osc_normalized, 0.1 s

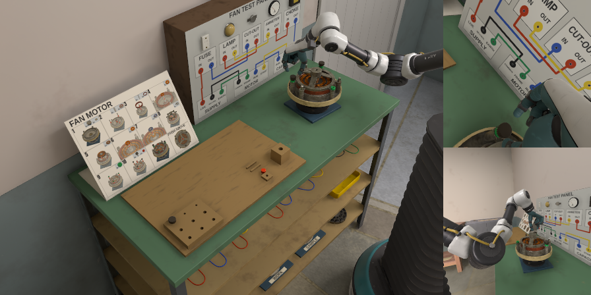R 509 -482 182, 0 0 -100, 84 -54 0, 20, tips 15 23 124, 15 71 125, 6 44 74, -10 40 66, -22 39 60. Base. Camera 834 935 1098, -2 -74 -67, -100 6 -4

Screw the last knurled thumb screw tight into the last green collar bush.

[-0.007, -0.005, 0.001, 0.000, 0.000, 0.000, 0.59, 0.000, 0.000, 0.000, 0.000, 0.000, 0.000, 0.000, 0.000, 0.000, 0.000, 0.000, 0.000, 0.000, 0.000, 0.000, 0.014, 0.014, 0.000]
